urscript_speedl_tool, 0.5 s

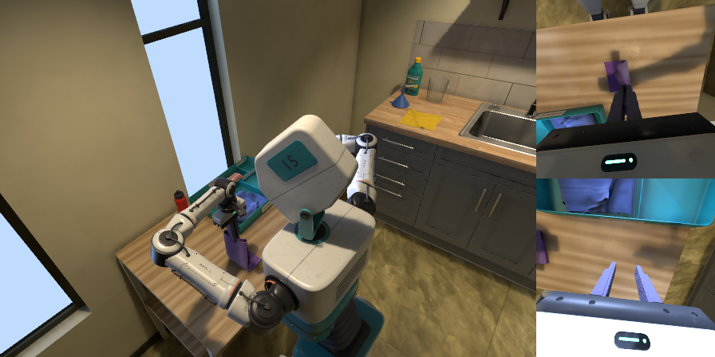R 37 990 1150, -4 100 -4, 66 6 75, 44. L -197 957 852, 1 100 0, -63 1 -78, 5. Base. Camera 1132, -4 62 79, 100 7 0

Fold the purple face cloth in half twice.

speedl(in_tool([0.000, 0.000, 0.000, 0.00, 0.00, 0.00]), a=5) # right
rq_move(167) # right
speedl(in_tool([0.001, -0.029, -0.039, -0.01, -0.01, 0.00]), a=5) # left
rq_move(255) # left
set_base([0.000, 0.000, 0.000])
